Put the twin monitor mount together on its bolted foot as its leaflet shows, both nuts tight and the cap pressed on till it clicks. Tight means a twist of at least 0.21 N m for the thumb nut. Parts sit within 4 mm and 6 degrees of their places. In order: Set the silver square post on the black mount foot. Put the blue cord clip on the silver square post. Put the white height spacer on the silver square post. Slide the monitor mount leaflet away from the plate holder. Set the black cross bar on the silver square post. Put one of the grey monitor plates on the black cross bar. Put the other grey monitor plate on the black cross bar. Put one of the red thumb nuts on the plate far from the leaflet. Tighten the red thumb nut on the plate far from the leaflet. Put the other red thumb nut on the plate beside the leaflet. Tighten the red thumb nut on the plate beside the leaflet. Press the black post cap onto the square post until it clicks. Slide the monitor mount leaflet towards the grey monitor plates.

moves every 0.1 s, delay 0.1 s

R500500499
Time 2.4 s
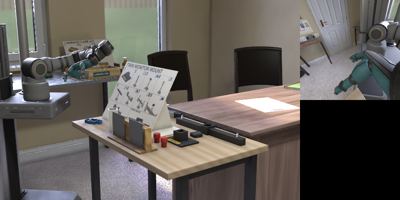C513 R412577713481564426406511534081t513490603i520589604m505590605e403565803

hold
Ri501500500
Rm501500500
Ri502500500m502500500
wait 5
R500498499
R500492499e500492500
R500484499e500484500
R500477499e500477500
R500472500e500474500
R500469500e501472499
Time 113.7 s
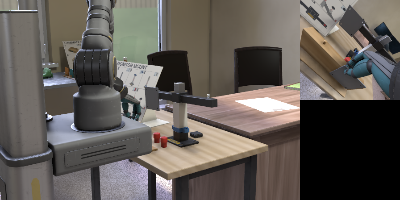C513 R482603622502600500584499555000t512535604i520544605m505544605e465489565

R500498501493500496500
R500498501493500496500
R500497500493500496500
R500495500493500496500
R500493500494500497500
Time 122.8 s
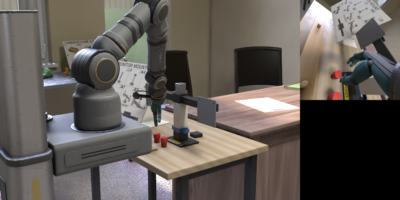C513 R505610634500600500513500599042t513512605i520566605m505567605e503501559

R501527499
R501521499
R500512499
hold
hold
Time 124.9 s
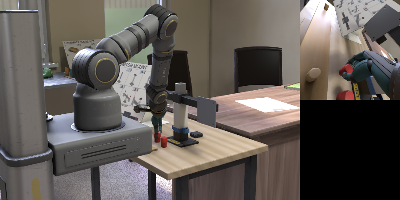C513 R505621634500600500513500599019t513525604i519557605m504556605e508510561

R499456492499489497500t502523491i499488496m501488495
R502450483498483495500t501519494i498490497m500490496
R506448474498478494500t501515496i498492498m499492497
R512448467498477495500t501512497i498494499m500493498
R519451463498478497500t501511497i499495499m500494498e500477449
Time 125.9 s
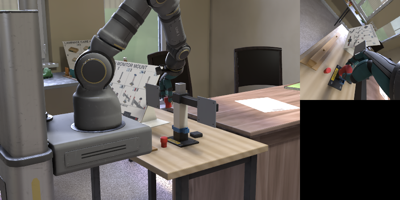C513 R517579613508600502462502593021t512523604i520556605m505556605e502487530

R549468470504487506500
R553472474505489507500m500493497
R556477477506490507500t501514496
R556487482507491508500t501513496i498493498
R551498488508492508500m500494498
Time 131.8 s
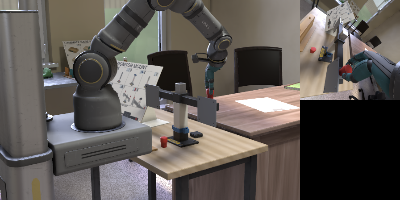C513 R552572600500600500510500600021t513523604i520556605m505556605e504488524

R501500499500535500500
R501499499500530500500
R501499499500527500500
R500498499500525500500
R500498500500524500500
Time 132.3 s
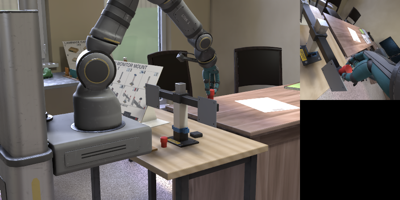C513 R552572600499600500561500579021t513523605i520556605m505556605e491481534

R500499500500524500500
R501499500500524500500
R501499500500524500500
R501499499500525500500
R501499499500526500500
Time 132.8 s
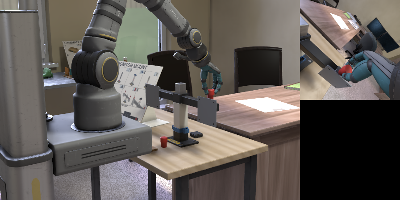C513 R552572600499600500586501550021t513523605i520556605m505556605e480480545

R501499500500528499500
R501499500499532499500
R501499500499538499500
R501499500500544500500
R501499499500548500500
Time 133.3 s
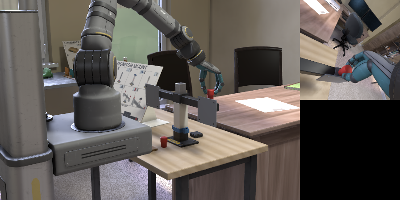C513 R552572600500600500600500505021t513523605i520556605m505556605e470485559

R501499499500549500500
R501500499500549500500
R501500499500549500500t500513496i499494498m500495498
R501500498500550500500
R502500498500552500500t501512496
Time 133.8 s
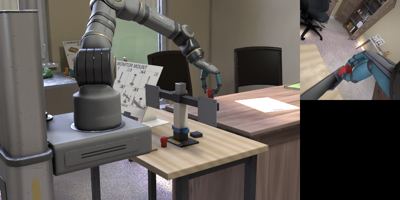C513 R552572600500600500575500433021t513522605i520556605m505555605e469498574

R502501498500546501500t502514496
R501501498500535501500t503517496i499494499m500494498
R501500498500525501500t504519494i499493498m500492497
R501500498501520501500t504520494i499492498
R502500498501519501500t503518495
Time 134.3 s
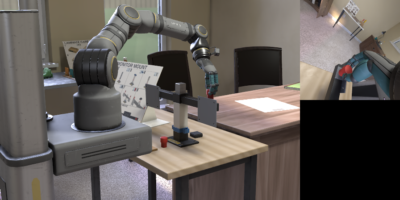C513 R552572600501600499519499402020t512523604i520556605m505556605e481512580

R502500498501519501500t503516495i499493498m500493497
R502499498500515500500t503515495
R502499498501509500500t503514496i498494499m500494498
Rt503513496
R501499498501501501500t503514496
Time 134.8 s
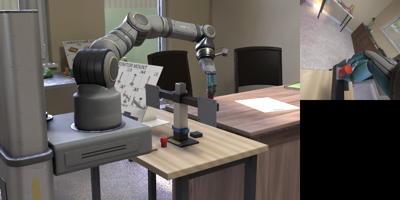C513 R552572600501600499494499400020t512523604i520555605m505556605e489517579

Ri499494498
Rt503513497
Ri499495498m500495498
R501499499500499500500t502506499i499497500m500497499
R501499499500498500500t500501500i500500501m500501500
R501499499500497500500t500499500i500501500
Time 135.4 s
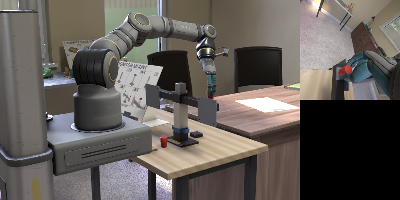C513 R552572600500600500493500400021t512522605i520556605m505556605e489517579

R501499499500497500500t500499500i500502500m500502500
R501499499502486500500t500498500i500502500m500502500
R501498498505465500500t500498500i500503500m500503500
R500497498507448501500t501494500i500505500m500506500
R500498498507439503500t501496500m500505500
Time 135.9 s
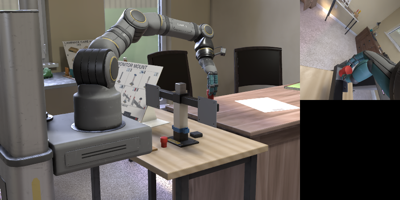C513 R553572600500600503513503401026t512519605i520558606m505559606e484512579

R501499499506437504500m500503500
R502500499505436505500
R501500500504437506500
R501500500503437507500
R502499501502439506500
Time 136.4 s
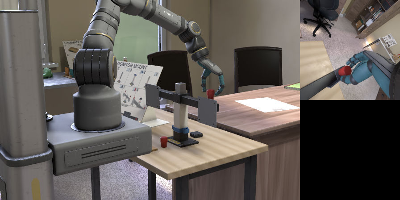C513 R553571600486599506589515456035t513516605i520563606m505563606e473491566

R502498501501441504500
R501498501501445501500
R500498501500447500500
R500499501500448500500
R500499501500448500500
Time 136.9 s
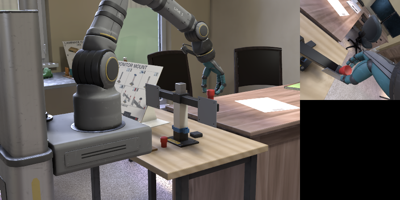C513 R552571600482598490587521544035t513516605i520563606m505563606e483483551

R500499501501446501500
R500499501501443501500
R500500500501440501500
R499500500501438501500e529517497
R499500500500438501500
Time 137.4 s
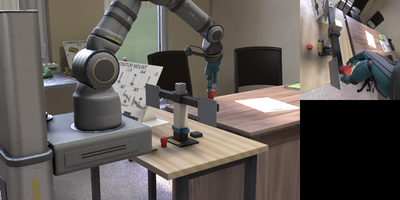C513 R552571600497598479521521595035t513516605i520563606m505563606e495485543

R499501500500437501500
R499501499500437501500
R499501498500438501500
R499500498500450500500
R500500499500471500500
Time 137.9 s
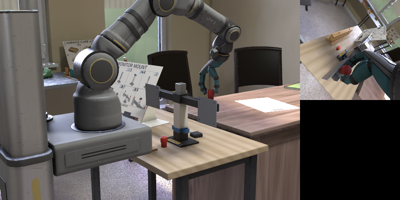C513 R552572600515598486430521569035t513516605i520563606m505563606e507496545

hold
hold
hold
R500500499500502500500t500504500i500496500m500496500
R500500499500503500500t500507500i500494500m500494500
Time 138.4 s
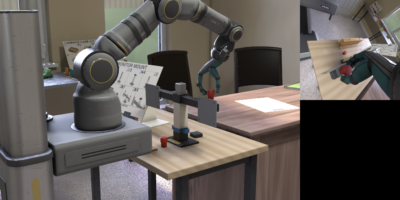C513 R552572600518598490415521549035t513516605i520563606m505563606e509499547

R500499499500503500500i500494500
R500499500500503500500t500506500i500494500m500494500
R501499500500503500500t501507498i499495498m500496498
R501500500500507500500t502522492i498488496m500490495
R501500500500526500500t504533484i498483493m499485492
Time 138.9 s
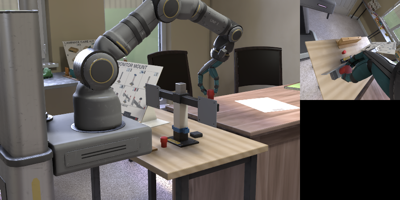C513 R552572600518598489418521553023t513522605i520557606m505557605e509498546

R501499500500547500500t503528488i498485495m499487494
R501499500500561500500t503522492i498488497m499489496
R501499501500566500500t505521492
R502499500500567500500t505524491i498487496m500488496
R502499500501566500500t505525490i498486495m500488495
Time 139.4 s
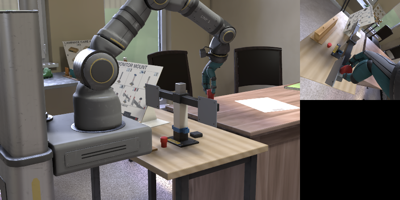C513 R552572600504598479481522596021t511523604i520557605m505556605e502490543

R502499499501565499500t505526489i498485495
R501499499500564499500t505525490i498486495
R501499499500561500500t505524491i498487496m499489496
R501499499500559500500
R501499499500556500500
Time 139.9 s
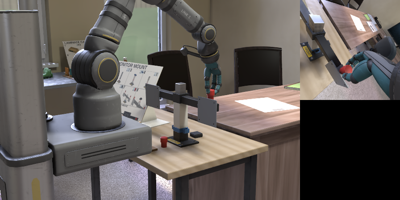C513 R552572600484598486572522566020t512523604i520557605m505556605e488483546

R501499499500556499500t504523491i499487496m500490496e473507531
R501500498499558499500
R501499498499560500500
R501499498499563500500t504522492i498488496m500491496
R500499498499565500500
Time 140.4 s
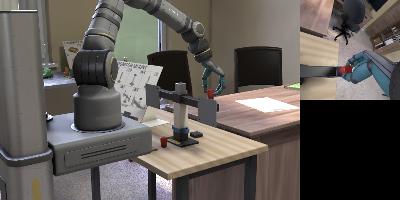C513 R552572600479598505596522482020t512523604i520557605m505556605e477486559

R500499498498566500500
R499500498499567500500i498488497
R499500498499567500500
R498500498499567501500t504523491m500490496
R498500498500566501500
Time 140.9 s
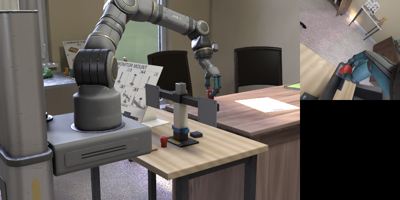C513 R552572600494598520531521407021t512523604i520557605m505556605e478500573

R498500498500566501500
R499500499500567501500
R499500499500563501500t504522492m500490496
R499499499500543501500
hold
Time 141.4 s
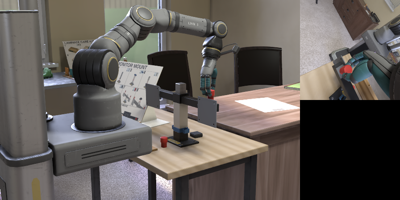C513 R552572600514598515436521426021t512523604i520557605m505556605e492512575

R500499499
R501499499501501501500t503518494i499489497m500492497
Rt503514496i499491498m500494498
hold
R500499499
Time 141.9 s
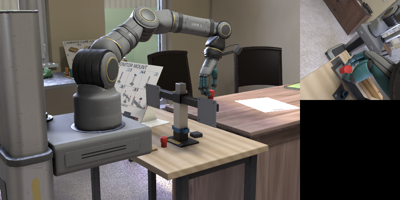C513 R552572600514598514429520432021t512523604i520557605m505557605e494513574

hold
R500499499500499499500t501508498i499496499m500497499
R501500499500498499500t500501500i500501500m500500501
R501499499500497500500t500499500m500501500
R500500499500497500500t500499500i500502500m500502500
R501499499500485500500t500498500i500502500m500502500
R501499499500463500500t500498500i500503500m500503500
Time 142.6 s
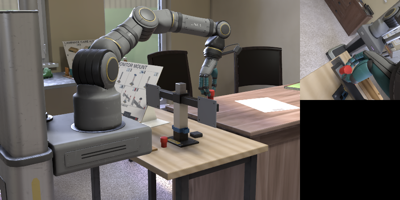C513 R552572600515598514431520430025t512521604i520559606m505558605e494512574

R502498499500444500500t500495500i500504500m500506500
R502498499500435500500e467479503
R502498499499433499500m500502500
R502499499499433499500t501498500
R502499499499433499500
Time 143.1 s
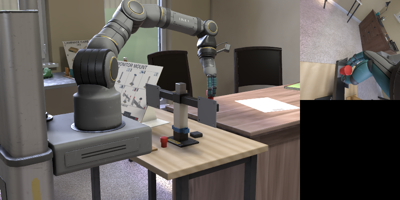C513 R552572600500598521503521402035t512516604i520563606m505564605e483505575

R502499500500433500500
R501499501500432500500
R501499501500433499500
R501500501500434499500
R501500501500435499500
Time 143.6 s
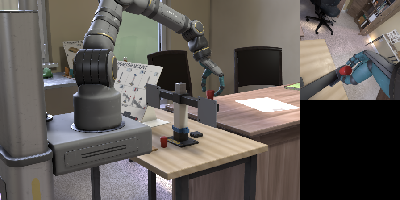C513 R552572600481598510587521456035t513515604i520563606m505563605e475491565

R501499501500437499500
R500498501500441499500
R500498501500444500500
R500499501500445500500
R501499500500443500500
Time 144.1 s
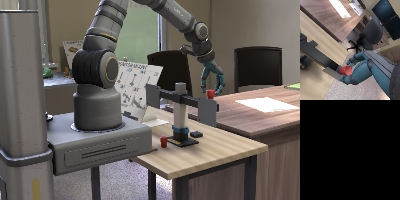C513 R552572600483598489585520549035t513515604i520563606m505563605e483483550

R500499500500441500500
R499499500500438501500
R499499501500435502500e531517495
R499500500500433502500
R499501500500433501500
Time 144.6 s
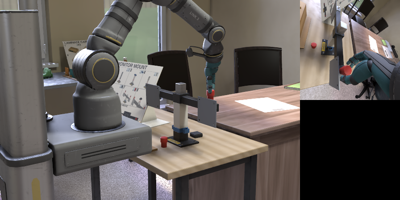C513 R552571600500598478509522597035t513515604i520563606m505563605e496486542

R498501499500433501500
R498501498500433501500
R499501498500446501500
R500500498500469501500
hold
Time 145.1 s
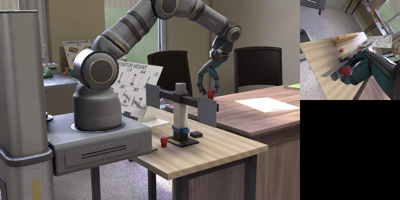C513 R552572600518598488421521557035t513515604i520563606m505563605e508497546

hold
hold
hold
R501500500500502500500t500505500i500494500m500495500
R501500500500503500500
R500500500500503500500i500494500m500494500
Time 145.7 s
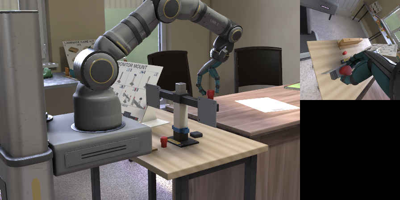C513 R552572600518598490416521549034t513516604i520563606m505562606e509499546

R500499500500503500500t500504500i500495500m500494500
R500499499500503500500t500501500
R501500499500507500500t501514497i499492498m500494498
R501500500500526500500t503528490i498486495m499488494
R502500501499547500500t504535484i497483493m499484491
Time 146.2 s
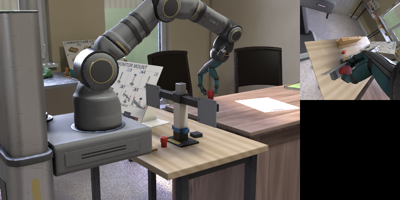C513 R552572600518598489419521554023t513520605i520556606m506556606e509498546

R502499501500561500500t504531486i498485494m499486493
R502499501500566500500t505531487i498483494m499485493
R502499500501566499500t505529489i498484495m499486494
R502499500501566499500t504526490i497485496m500487495
R502499500501565499500t504524492i497487497m500489496
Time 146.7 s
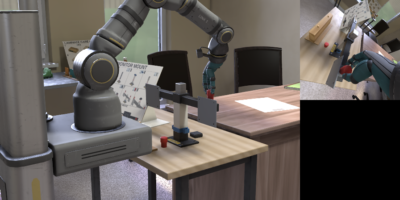C513 R552572600502598478492522597020t512522604i521555605m504555605e499488543

R502499500500564500500t504520494i498489497m500490497
R502500500500561500500t504516495i499490497m500492497
R501500499500559499500t503513497i499492498m500494498
R501500499500556499500t503511497i499494498m500495498e471502528
R500500499500556499500m500496498
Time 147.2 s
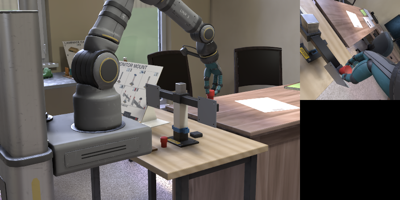C513 R552572600483598487578521559021t512521604i520555606m505555605e486483548

R500500499500557500500
R500500499499560500500t503514497i499493498m500494498
R500500499499563500500t504521494i499489497m500491497
R500500499499565499500t504525491i498487496m500489495
R499500499499566499500
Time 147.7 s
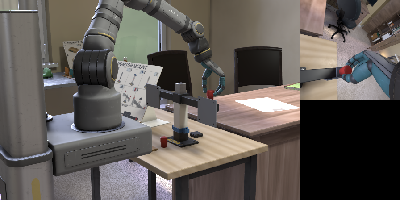C513 R552572600479598507594522472021t512521604i520555605m505555605e476489563

R498500499499567500500t504523492
R498500499499567501500m499489496
R498500499499567501500t504521493i499488496m499490496
R498500499500566501500t504520494i499489497
R498500499500566501500t503518495m500491497
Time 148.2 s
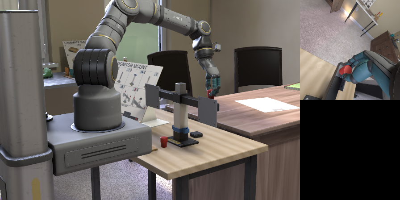C513 R552572600497598521521521404021t512522604i520555605m505555605e481503575

R498500500500567501500i498490497m500492497
R498500500500563501500t503517495
R498500499500543501500t503516495i498491497m500493497
Rt503515496i499491498
hold
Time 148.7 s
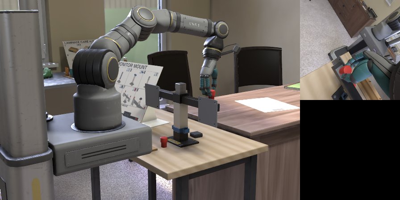C513 R552572600516598515433521429021t513521604i520555605m505555605e493512575

Rt503518495
R500499499500500501500i498490497
Rt503517495i498491497
hold
Rt502512497i499493498m500495498
R500500500500499500500t501504499i500498499m500498499
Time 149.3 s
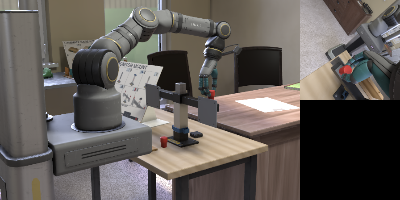C513 R552572600515598514429520432021t513521604i520555605m505555605e494513575

R501500500500498500500t500499500i500501500m500501500
R501500500501497500500t500499500i500501500m500501500
R501499499501493500500t500498500i500502500m500502500
R501499499501474500500t500498500i500502500m500503500
R502498498500453500500t500495500i500507500m500507500e478490506
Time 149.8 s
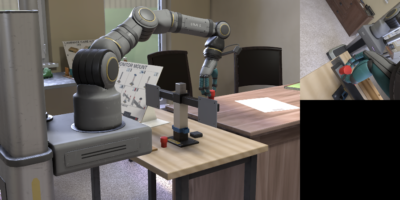C513 R552572600514598515435521427026t513519604i520558605m505557605e494512575

R502498499500438500500t500496500i500506500
R502498499500434500500t500498500i500504500
R502499499499433500500
R503499499499433499500
R503499500500432499500
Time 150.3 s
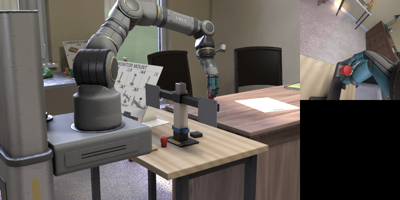C513 R552572600495598521523521405035t513515604i520564606m505563605e482504575

R502499501500432499500
R502500501500433499500
R501500501500433499500
R501499501500434499500
R500499501500436499500
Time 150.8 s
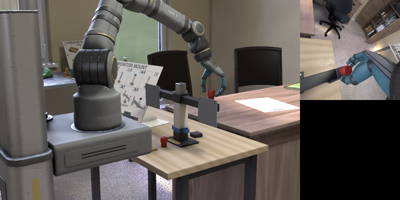C513 R553572600479598505595521476035t513515604i520564606m505563605e476490564

R501499501500440499500
R501499501500443500500
R501498501500445500500
R501498500501444500500
R500499500501442500500
